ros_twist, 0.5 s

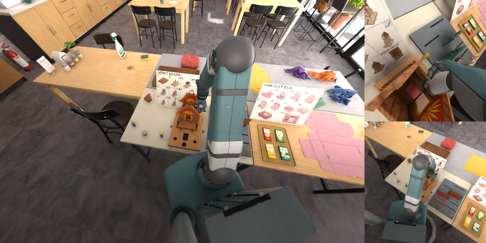R 496 -86 177, 21 57 -80, -27 -75 -60, 1, tips 20 61 115, 22 76 98, 5 78 105. Base. Head -17 58. Camera 6 153 864, 51 -15 -85, -29 -96 0

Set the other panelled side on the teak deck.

twist: {linear: {x: 0.001, y: 0.000, z: -0.004}, angular: {x: 0.00, y: 0.00, z: 0.00}}
gripper: {position: 0.023}
thumb: {thumb_x: -0.013, thumb_y: -0.086, thumb_z: 0.049}
index: {index_x: 0.000, index_y: 0.003, index_z: -0.001}
middle: {middle_x: 0.000, middle_y: 0.003, middle_z: -0.001}
cmd_vel: {linear: {x: 0.000, y: 0.000}, angular: {z: 0.000}}
head: {pan: 0.00, tilt: 0.00}
